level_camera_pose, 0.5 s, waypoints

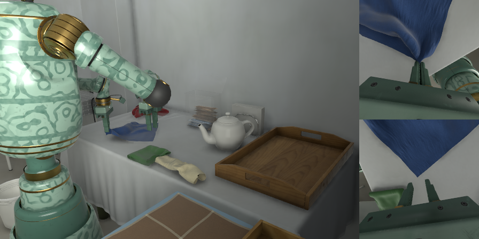R -142 426 1214, -1 100 0, 53 1 85, 31. L -358 446 1260, 0 100 1, -6 1 -100, 2. Base. Camera 495, -1 31 95, 100 5 0
R465606553499600500553501585031 L411611565500600501494501400002 B500500500

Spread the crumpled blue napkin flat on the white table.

R463610556499600500530500595031 L411611565500600501494501400000
